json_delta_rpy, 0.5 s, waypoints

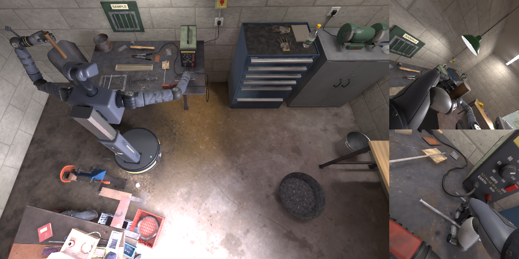R 588 -522 798, 0 0 -100, 97 23 0, 10, tips 17 29 106, 17 65 108, 6 44 74, -9 40 65, -21 39 59. L 332 313 1419, -29 -96 0, -96 29 0, 21, tips 15 -28 124, 21 -65 125, 3 -65 125, -12 -65 122, -27 -61 109. Base. Camera -596 -772 2280, 41 6 -91, 12 -99 -1

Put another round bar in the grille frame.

{"right": {"position": {"x": 0.2, "y": -0.2, "z": -4.4}, "rotation": {"roll": 0.0, "pitch": -0.1, "yaw": 0.0}, "grip": 0.05, "thumb": {"thumb_x": 0.0, "thumb_y": 4.0, "thumb_z": 1.0}, "index": {"index_x": 0.2, "index_y": -4.1, "index_z": 0.2}, "middle": {"middle_x": -0.1, "middle_y": 0.0, "middle_z": 0.1}, "ring": {"ring_x": 0.0, "ring_y": 0.1, "ring_z": -0.1}, "little": {"little_x": 0.1, "little_y": 0.1, "little_z": -0.4}}, "left": {"position": {"x": -0.5, "y": 0.0, "z": 0.9}, "rotation": {"roll": -0.1, "pitch": 0.0, "yaw": 0.0}, "grip": 0.07, "thumb": {"thumb_x": 3.9, "thumb_y": -37.0, "thumb_z": -16.9}, "index": {"index_x": -1.3, "index_y": 21.9, "index_z": -8.9}, "middle": {"middle_x": 0.6, "middle_y": 10.8, "middle_z": -4.5}, "ring": {"ring_x": -0.1, "ring_y": 5.6, "ring_z": -2.3}, "little": {"little_x": 0.1, "little_y": -0.8, "little_z": 0.0}}}
